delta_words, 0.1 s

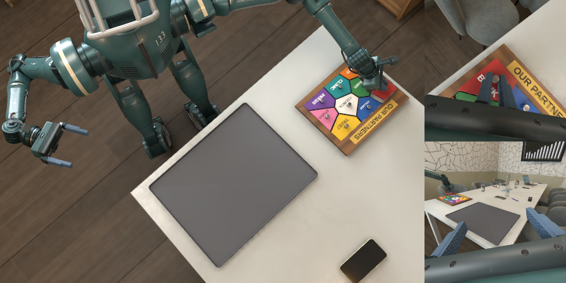R -520 1246 367, 96 7 -27, -24 -28 -93, 110. L 496 1456 636, 59 80 -11, -20 1 -98, 12. Base. Camera 2271, -8 95 29, 100 8 0

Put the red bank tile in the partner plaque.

R right 0 L down 4 close 5 B500500500
